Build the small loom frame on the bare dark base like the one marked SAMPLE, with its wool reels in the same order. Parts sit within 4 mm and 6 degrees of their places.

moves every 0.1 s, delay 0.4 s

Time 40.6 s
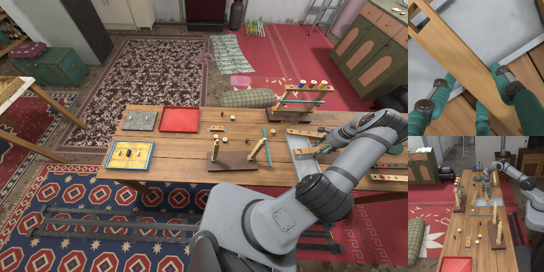C559 R672694346500600500492500600057e635587315

R499488500500497500500
R498475500500493500500
R495463499500488500500
R492458499500485500500
R489458499500483500500
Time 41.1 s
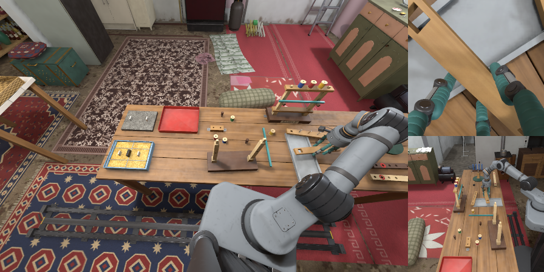C559 R672693346500600500492500600057e635586315

R485460499499482501500
R483462499499481501500
R481463498499481501500
R478465497500481501500
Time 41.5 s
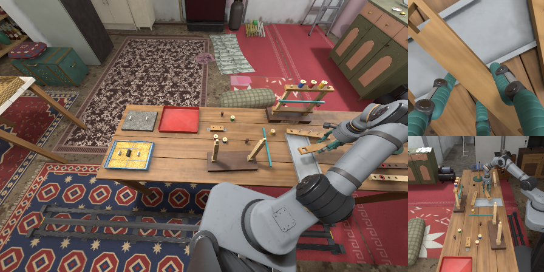C559 R670679346501600500476500597057e631575312

R476467498500481500500
R473468498499481500500
R471469498499482501500
R469471498499482501500
